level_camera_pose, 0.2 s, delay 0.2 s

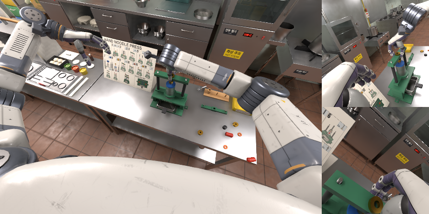R 58 480 498, 1 100 0, 35 -1 94, 28, tips 14 25 124, 24 68 125, 7 68 125, -11 42 56, -22 42 51. L -290 361 500, 39 90 -21, -84 26 -47, 90, tips 15 6 124, 20 -99 125, 4 -99 125, -12 -99 121, -28 -99 105. Base. Head 9 58. Camera 1504, 0 85 53, 100 0 0
R515620375501600500535499594028t500500500i500500500m500500500r500500500l500500500 L427590375539590479416526453090t500500500i500500500m500500500r500500500l500500500 B500500500 E500500

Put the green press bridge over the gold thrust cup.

R514620375501600500535499594013t503533488i498482494m499483493 Li500499500m500501500l500501500
